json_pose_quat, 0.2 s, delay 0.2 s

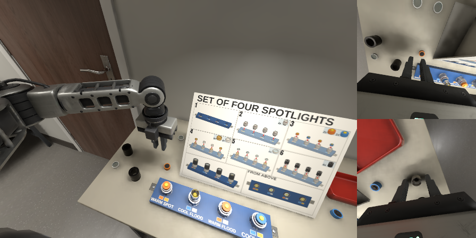R 331 -500 18, 0 0 -100, -32 -95 0, 44. L 394 165 113, -1 0 -100, -5 -100 0, 19. Base. Camera 120 22 506, 71 20 -67, 27 -96 0
{"right": {"position": [0.331, -0.500, 0.018], "rotation": [0.000, -0.987, 0.160, -0.001], "gripper": 0.044}, "left": {"position": [0.394, 0.165, 0.113], "rotation": [0.002, 1.000, -0.027, -0.003], "gripper": 0.019}, "base": [0.000, 0.000, 0.000]}

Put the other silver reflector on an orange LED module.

{"right": {"position": [0.331, -0.500, 0.017], "gripper": 0.020}}
